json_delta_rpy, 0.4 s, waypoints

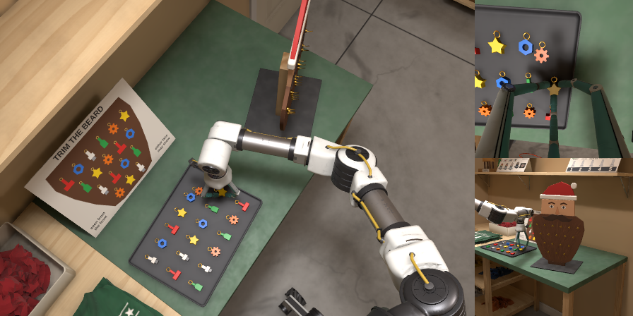R 599 -134 27, 0 0 -100, -12 -99 0, 23, tips 0 -16 198, 15 9 199, -17 10 199. Base. Camera 195 87 1415, 31 -23 -93, -66 -75 -3

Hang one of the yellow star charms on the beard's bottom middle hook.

{"arm": {"position": {"x": -37.3, "y": 36.8, "z": 32.9}, "rotation": {"roll": 13.3, "pitch": -1.0, "yaw": 1.7}, "grip": 0.04, "thumb": {"thumb_x": 0.0, "thumb_y": 5.0, "thumb_z": -1.0}, "index": {"index_x": -9.4, "index_y": -3.4, "index_z": -3.1}, "middle": {"middle_x": 11.7, "middle_y": -6.8, "middle_z": -4.1}}, "base": {"forward": 0.0, "left": -0.4, "turn_left": 0.0}}
